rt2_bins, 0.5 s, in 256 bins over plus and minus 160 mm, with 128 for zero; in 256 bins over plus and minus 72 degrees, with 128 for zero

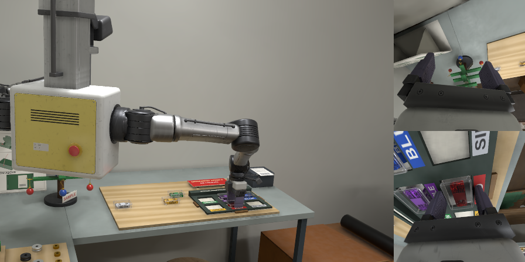R 470 -553 796, 0 0 -100, -87 -50 0, 61. L 585 272 1085, 0 0 -100, 0 -100 0, 94. Base. Camera -1318 -595 1493, 97 12 -22, 14 -99 7

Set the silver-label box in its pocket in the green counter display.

0 122 148 157 128 128 128 96 128 128 128 128 128 128 0 128 128 128
